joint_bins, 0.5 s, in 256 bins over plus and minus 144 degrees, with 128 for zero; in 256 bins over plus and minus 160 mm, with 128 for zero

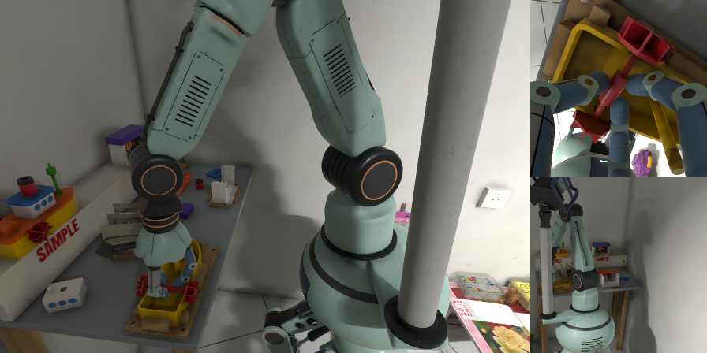R joints -25 15 128 -10 26 123, 321 164 51, 3 1 -100, 2 -100 -1, 16, tips 0 -18 146, 13 9 145, -13 9 145. Torso joints 221. Base. Camera 111 515 495, 8 -88 -46, -99 -11 5

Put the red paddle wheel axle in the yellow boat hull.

128 129 128 128 127 128 2 128 128 128 128 128 128 128 128 128 128 128 128 128
